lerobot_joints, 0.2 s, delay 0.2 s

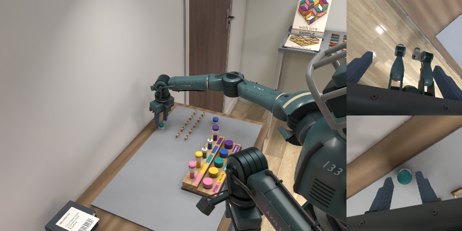R joints 84 64 -93 42 -89 75 -149, 486 -653 55, 8 -11 -99, -80 -60 0, 41. L joints 117 43 -88 111 116 -101 71, 376 153 287, 0 0 -100, 0 -100 0, 110. Torso joints 385. Base. Camera 556 577 913, -9 -82 -56, -99 12 -3
{"right_j1.pos": 83.7, "right_j2.pos": 64.1, "right_j3.pos": -93.4, "right_j4.pos": 42.1, "right_j5.pos": -89.3, "right_j6.pos": 75.4, "right_j7.pos": -148.5, "right_grip.pos": 38, "left_j1.pos": 116.9, "left_j2.pos": 42.8, "left_j3.pos": -88.4, "left_j4.pos": 111.2, "left_j5.pos": 115.9, "left_j6.pos": -100.8, "left_j7.pos": 71.2, "left_grip.pos": 100, "t1.pos": 385.1, "forward.pos": 0.0, "left.pos": 0.0, "turn_left.pos": 0.0}

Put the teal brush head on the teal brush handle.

{"right_j1.pos": 79.6, "right_j2.pos": 62.6, "right_j3.pos": -93.1, "right_j4.pos": 39.8, "right_j5.pos": -87.7, "right_j6.pos": 71.8, "right_j7.pos": -149.4, "right_grip.pos": 38, "left_j1.pos": 116.9, "left_j2.pos": 42.8, "left_j3.pos": -88.5, "left_j4.pos": 111.2, "left_j5.pos": 115.9, "left_j6.pos": -100.8, "left_j7.pos": 71.2, "left_grip.pos": 100, "t1.pos": 385.1, "forward.pos": -0.1, "left.pos": -0.2, "turn_left.pos": 0.0}
